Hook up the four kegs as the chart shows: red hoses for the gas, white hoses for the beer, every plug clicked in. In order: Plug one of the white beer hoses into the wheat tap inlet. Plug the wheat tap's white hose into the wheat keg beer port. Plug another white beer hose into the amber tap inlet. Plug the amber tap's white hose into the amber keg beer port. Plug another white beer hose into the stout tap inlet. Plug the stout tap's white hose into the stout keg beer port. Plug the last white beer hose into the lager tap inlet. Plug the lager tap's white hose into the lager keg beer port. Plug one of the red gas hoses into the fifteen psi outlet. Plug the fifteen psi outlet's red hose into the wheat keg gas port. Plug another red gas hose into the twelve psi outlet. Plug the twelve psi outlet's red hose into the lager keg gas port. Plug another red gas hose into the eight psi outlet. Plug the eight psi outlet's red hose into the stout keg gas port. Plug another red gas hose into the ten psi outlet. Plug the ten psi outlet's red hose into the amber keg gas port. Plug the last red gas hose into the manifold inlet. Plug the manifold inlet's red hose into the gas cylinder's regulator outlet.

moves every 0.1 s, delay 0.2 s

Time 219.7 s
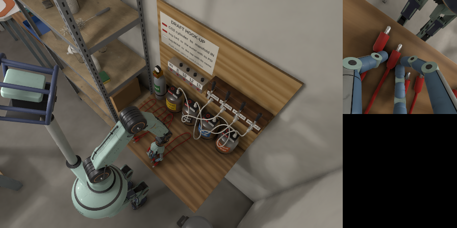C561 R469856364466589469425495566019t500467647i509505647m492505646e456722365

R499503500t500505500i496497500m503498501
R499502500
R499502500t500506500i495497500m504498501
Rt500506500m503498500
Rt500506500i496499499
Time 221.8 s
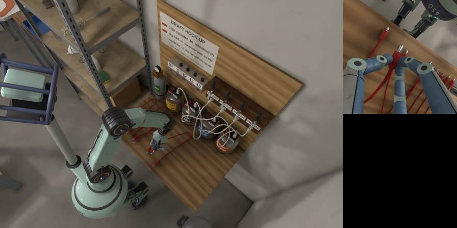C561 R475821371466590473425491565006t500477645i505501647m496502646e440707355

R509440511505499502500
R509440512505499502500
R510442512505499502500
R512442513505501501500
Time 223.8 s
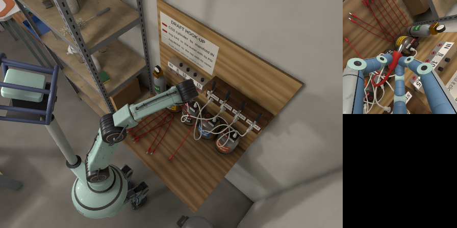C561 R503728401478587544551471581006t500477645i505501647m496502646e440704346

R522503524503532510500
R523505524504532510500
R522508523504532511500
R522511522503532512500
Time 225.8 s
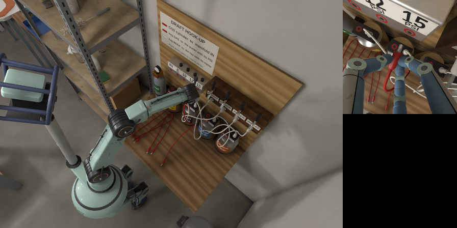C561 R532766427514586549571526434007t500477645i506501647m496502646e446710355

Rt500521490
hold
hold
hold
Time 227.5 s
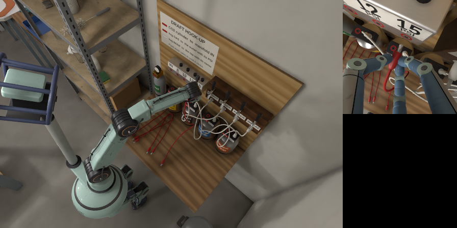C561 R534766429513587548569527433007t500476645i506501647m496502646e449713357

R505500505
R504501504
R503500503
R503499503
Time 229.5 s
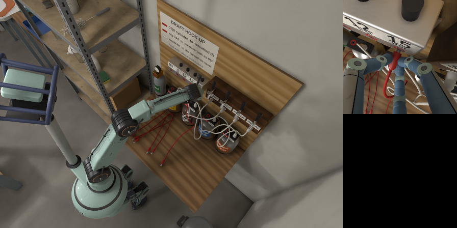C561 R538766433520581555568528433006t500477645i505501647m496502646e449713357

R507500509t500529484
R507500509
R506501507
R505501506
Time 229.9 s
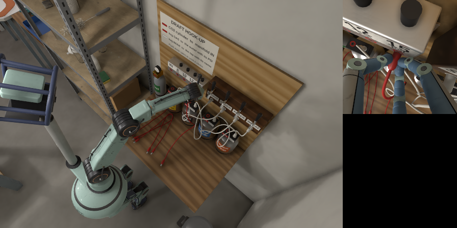C561 R539765435520581555569528433006t500477645i504501647m495502647e451714358

R506501506
Ri464480461
hold
hold
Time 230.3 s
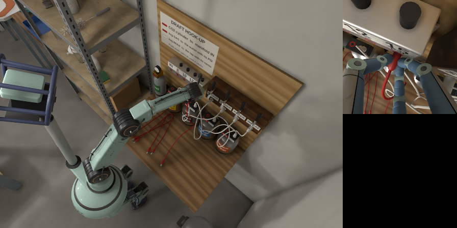C561 R539765435520581555569528433006t500477645i504501647m495502647e451715359

R503502503
R501502502
hold
R502502502
hold
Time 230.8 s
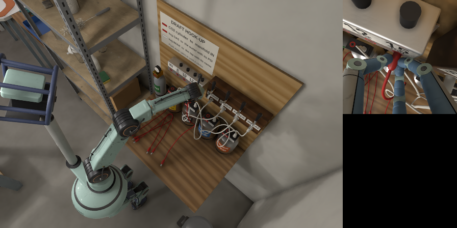C561 R539765435521581555569528433006t500477645i504501647m495502647e450714358

hold
Rt500492500i493497494m506497495
Rt500482500i504504500m496503500
Rt500483499i504504500m497503500
R500501502i505506501
Rt500504501i510509503
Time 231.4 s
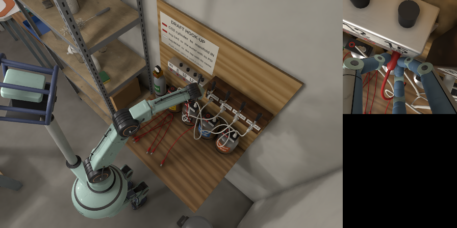C561 R540765435521581555568528433012t500470645i505501646m493502646e450714358

Rt500509501i512509504
Rt500509501i515509505
Ri517506506
Rt500502500i516500505
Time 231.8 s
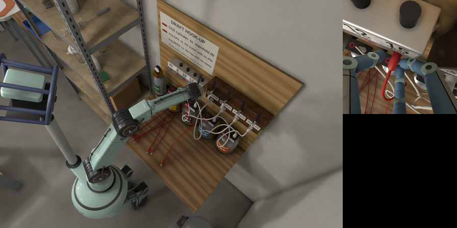C561 R539765435521581555568528432020t500465645i506507645m491505647e450714358

Ri515495505
Ri513490503
Ri510487502
R500499502i508486501
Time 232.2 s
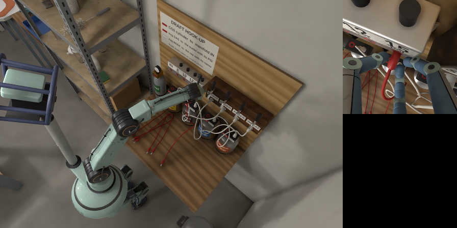C561 R539766434521581555568528432020t500470645i510510648m491505647e450714358

R496490496i507486499
R491481487i505488497
R481479474499499500500i501498497
R471482465499497501500t500498500i495508499
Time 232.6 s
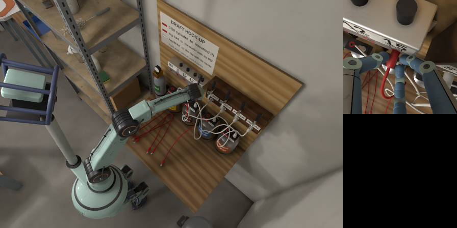C561 R539764433521581555568528432020t500470645i513498648m491505647e449713357

R459488466496490502500t500497501i495511501
R451496471493482503500i496508501
R448502476492477503500t500498501
R446504477493474503500i499502500
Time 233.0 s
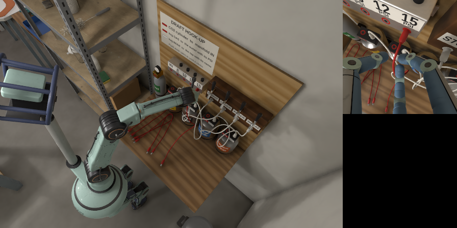C561 R527756420517582555572527436019t500468646i511500646m491505647e437704349

R448507477493472504500
R450511475492471504500
R454516474493471503500
R458520473494470503500
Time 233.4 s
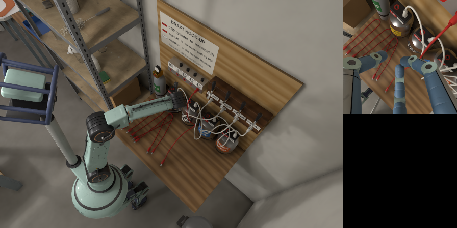C561 R504758410496587549590525464020t500466647i509505647m491505647e427699344

R464525472494469502500
R471528474495468500500
R478531477497467499500
R484532478498467498500
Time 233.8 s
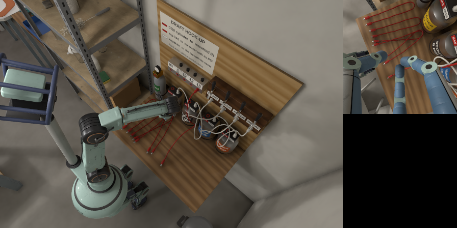C561 R485766398475591534597525503020t500466647i508505647m491505647e421697342

R490532480500467498500
R494533481501467498500
R497533482501468498500
R499533482502468497500
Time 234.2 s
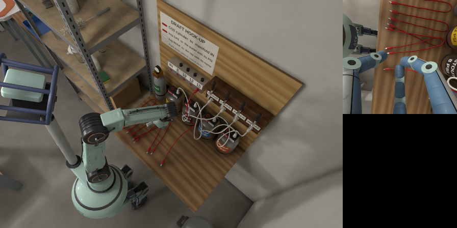C561 R477780388465592518585523548020t500466647i508505647m491505647e423697343

R501534483503467498500
R502534483503466499500
R503534484503466499500
R504533485503467499500
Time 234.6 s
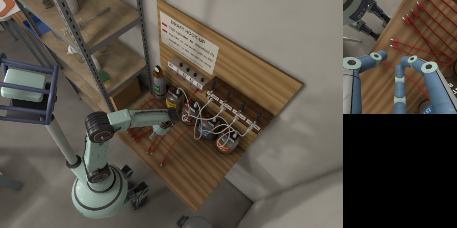C561 R477794379462593504553518583020t500466647i508505647m491505647e428699345

R504534484503467500500
R505534484503467501500
R506534485503467502500
R507533485504467502500
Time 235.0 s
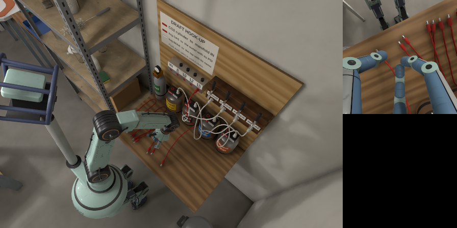C561 R478809372464593491506512599020t500466647i508505647m491505647e435702349

R506533485504467503500
R506533485503467504500
R507533486503467504500
R507532486503468505500
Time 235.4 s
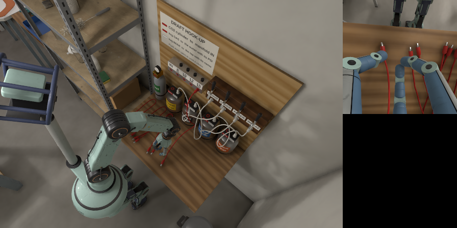C561 R481824365467592479457505590020t500466647i508505647m491505647e442707352

R506534487502470505500
R505536490502475504500
R503533494501484502500
R501527498
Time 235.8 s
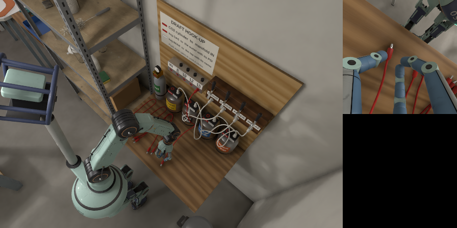C561 R484838358472591469421497561020t500466647i508505647m491505647e451714357

R500516500500499500500
hold
hold
hold
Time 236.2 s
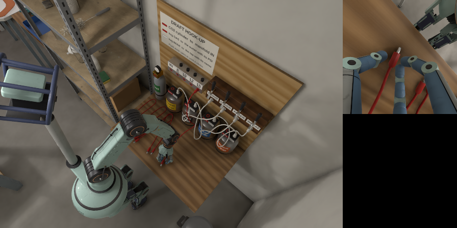C561 R485850357474590466413494549020t500466647i508505647m491505647e457720360

R496504502503501498500
R493509503505502497500
R494510502504502498500
R498509502
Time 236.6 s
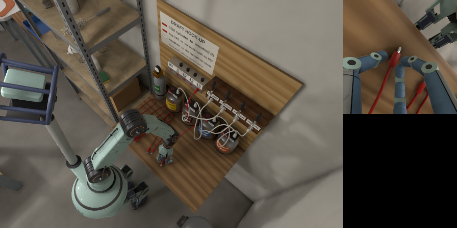C561 R484851357475591467413494549020t500466647i508505647m491505647e457720360

R501508502
R501506502
hold
R500501500
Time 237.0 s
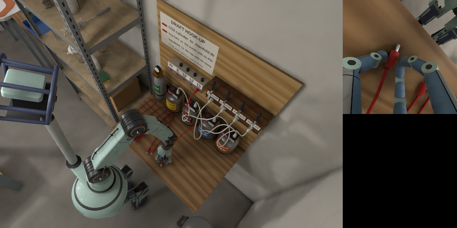C561 R483855358476593471414494550020t500466647i508505647m491505647e458721360

hold
hold
Rt500505500i496498500m504498500
hold
Rt500505500i496497500m504498500
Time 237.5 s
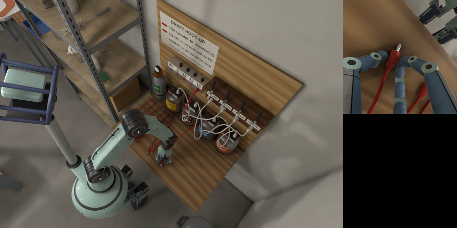C561 R483855358476593471414494550019t500467647i508505647m492505647e458721361

Rt500505500
Rt500505500
Rt500505500m503499499
Rt500508497i487493492m513493492
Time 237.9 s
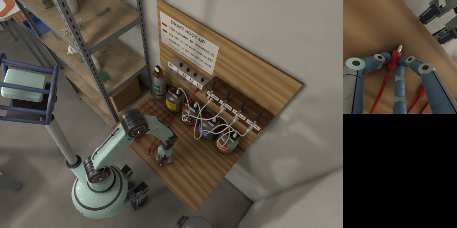C561 R483855358476593471414494550012t500473647i507503648m493503648e458721361

Rt500516493i477487483m523487483
Rt500523488i470483474m530483474
hold
Ri470484474m530484474
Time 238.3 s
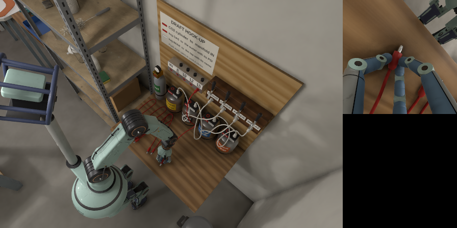C561 R483855358476593471414494550008t500476646i505502647m494502647e458721361

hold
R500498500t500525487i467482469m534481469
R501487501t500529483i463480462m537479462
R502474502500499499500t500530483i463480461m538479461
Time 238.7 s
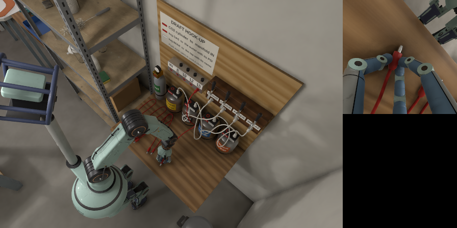C561 R483855358476593471414494550007t500477646i505502647m495502647e458721361

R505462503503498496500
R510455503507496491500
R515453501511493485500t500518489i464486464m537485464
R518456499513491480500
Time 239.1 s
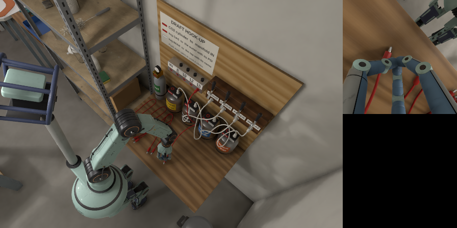C561 R485843360481595474413496548000t500488641i505496645m495496645e452715357

R516465499511492482500t500494505i499506501m501505501
R508482500506496490500
R503496501t500496504i498505501
Rt500501502
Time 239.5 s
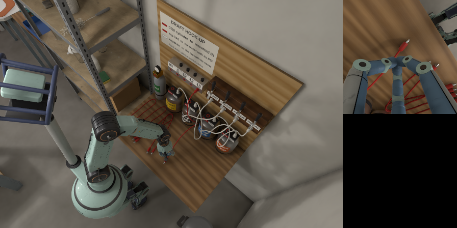C561 R492826360508599489409511539002t500485644i506498646m494499647e433701347

Rt500504500m503501499
Rt500505500
Rt500505500
Rt500504500
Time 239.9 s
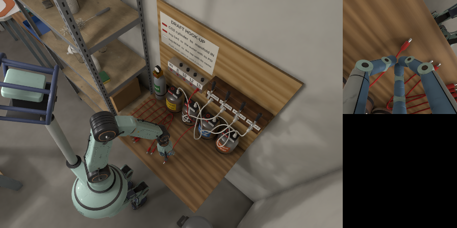C561 R493826360509599490409512539003t500485646i507502648m494502648e431701346

Rt500505500
Rt500487500i502503499m498502499
Rt500487499
Rt500486499
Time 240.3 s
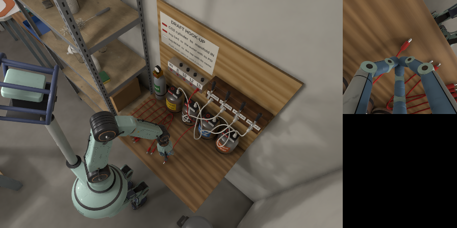C561 R493826360509599490409512539001t500490647i507503648m493503648e431701346

Rt500486500
hold
hold
hold
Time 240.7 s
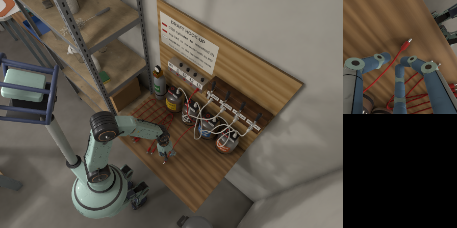C561 R493826360509599490409512539017t500470646i508505647m492504647e431701346

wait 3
R499508500497502505500
R497517501493505510500
R497524502490508515500
R496529502487509517500
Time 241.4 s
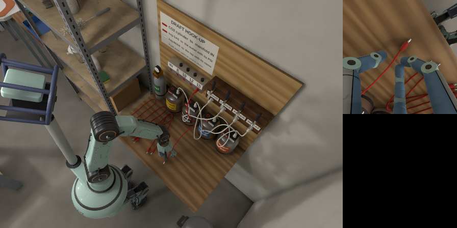C561 R492827360506599488409510540020t500466647i508505647m492504647e433701347

R496532502487509516500
R497534502489507513500
R498532501494504508500
R499527500498502503500
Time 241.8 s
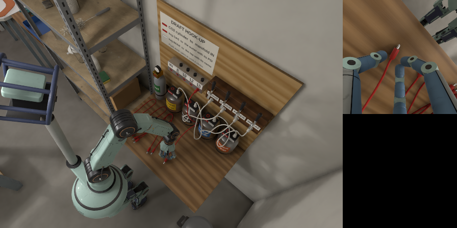C561 R490839360481594472414497550020t500466647i508505647m492504647e450713356

R499514500
R499505500500500500500
hold
hold
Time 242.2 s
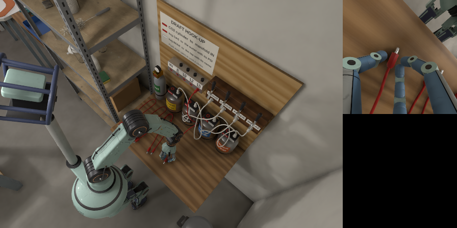C561 R489850361473590467416494554020t500466647i508505647m492504647e459722361

R498504502503500498500
R496509503505499497500
R497510503
R499509502
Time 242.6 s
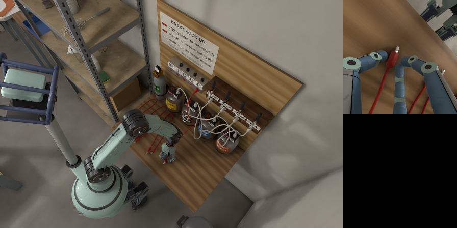C561 R488851361474592470416494554020t500466647i508505647m492504647e459722361

R501508502
R501507501
hold
hold
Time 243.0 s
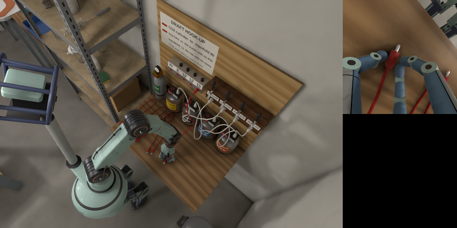C561 R488855362475592471415494553020t500466647i508505647m492504647e460723362

hold
Rt500505500i495497500m505498500
hold
Rt500505500
Rt500505500
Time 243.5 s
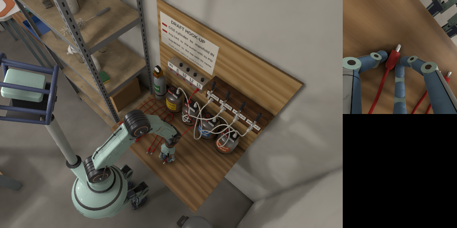C561 R488856362475592471415494553018t500467647i508504647m492504647e461724362

Rt500505500m503499499
Rt500505500
Rt500504498i490495494m509495494
Rt500513494i480489486m520489486
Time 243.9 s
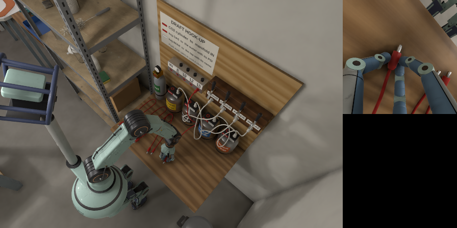C561 R488856362475592471415494553012t500474647i507503648m493503648e461724362

Rt500521490i471484476m529484476
Rt500522489i470484474m530484474
Rt500522489i470484474
hold
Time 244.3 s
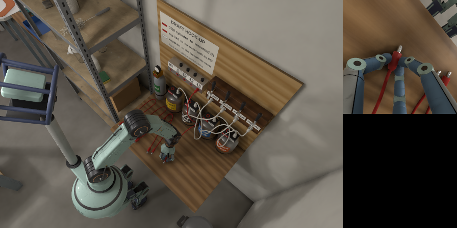C561 R488856362475592471415494553008t500476646i505501647m495502647e461724362

R500498501t500525487i467482469m534482469
R501487501t500529484i463480463m537480463
R502473502501500499500t500529483i463480461m537480461
R505461502503498495500
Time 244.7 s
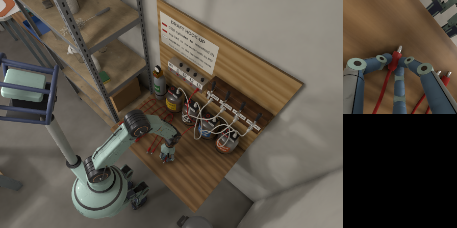C561 R488855362475592471415494553007t500476645i505501647m495502647e460724362

R508455502507495491500i463480461
R512454500511492485500
R515457497513490480500
R516457496513489477500
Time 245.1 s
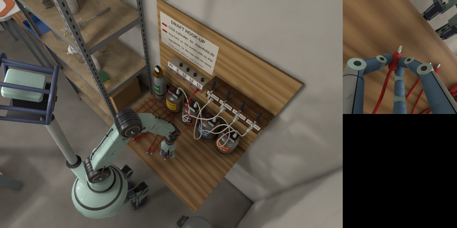C561 R491840363483595476413497550006t500477645i504501647m495502647e450713356

R516456497513489476500
R517455497511490474500
R518453495510490472500
R518453494507491471500
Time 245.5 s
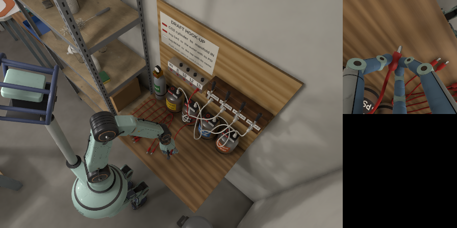C561 R498822363517598496409518537006t500477645i504501647m495502647e428699345

R519453494504492471500
R520455495502491471500
R523456495500490470500
R523461499498488472500
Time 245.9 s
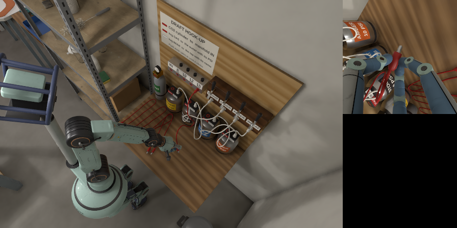C561 R507801361556582511419551528006t500477645i504501647m495502647e407694336

R523468506497486475500
R519479514498484482500
R516487520500483489500
R513492524502482495500
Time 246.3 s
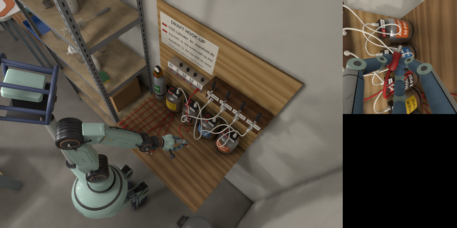C561 R518783362581554523442580514006t500477645i504501647m495502647e401694335

R512496525504483500500
R515498525508487506500
R518500523511493511500
R519502521512498514500m537479461
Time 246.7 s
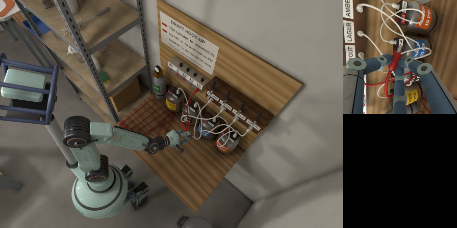C561 R524779372577546544448585502006t500477645i504501647m495502647e409694337

R520504520513500517500
R520506518513502518500
R520508518513504519500
R520510519514505520500
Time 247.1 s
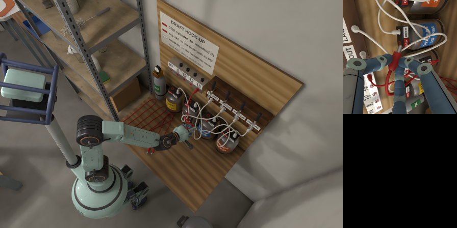C561 R532780382564551557432572513006t500477645i504501647m495502647e421696339

R519512519514506521500
R518513519514507523500
R518514519515508524500
R517514521514508524500
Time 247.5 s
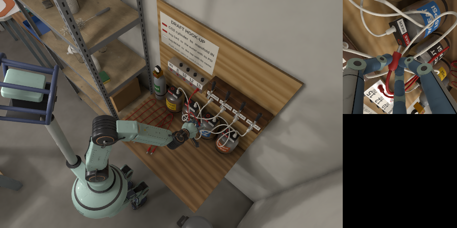C561 R540784391552557563416544530006t500477645i504501647m495502647e434701342

R518513525513508523500
R520508533509506515500t500529484
R522503540
R519499538501501501500
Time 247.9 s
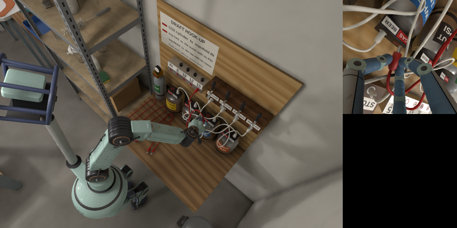C561 R547790400539560570411506545006t500477645i504501647m495502647e448708345

R514498528
R508498515
R503499506501500500500
hold
